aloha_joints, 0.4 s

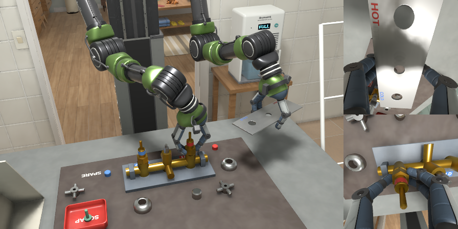R joints -26 27 71 33 -81 115, 576 73 94, 0 -6 -100, 0 -100 6, 26, tips 0 -23 145, 12 20 146, -12 20 146. L joints 10 11 103 -9 -76 -168, 576 329 153, -1 0 -100, 92 40 -1, 56, tips 0 38 145, 12 -35 146, -12 -35 146. Torso joints 790. Base. Camera 1346 -132 693, -84 17 -51, 22 98 -4
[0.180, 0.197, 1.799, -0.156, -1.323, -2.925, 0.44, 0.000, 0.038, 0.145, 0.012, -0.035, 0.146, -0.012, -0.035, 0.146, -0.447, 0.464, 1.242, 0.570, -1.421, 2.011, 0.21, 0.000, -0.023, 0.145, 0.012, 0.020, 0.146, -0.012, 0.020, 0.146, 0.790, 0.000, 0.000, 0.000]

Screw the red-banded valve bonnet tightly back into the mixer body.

[0.178, 0.198, 1.799, -0.157, -1.324, -2.924, 0.32, 0.000, 0.030, 0.144, 0.012, -0.031, 0.145, -0.012, -0.031, 0.146, -0.511, 0.375, 1.377, 0.161, -1.122, 2.863, 0.08, 0.000, -0.017, 0.143, 0.012, 0.015, 0.145, -0.012, 0.014, 0.145, 0.790, 0.000, 0.000, 0.000]
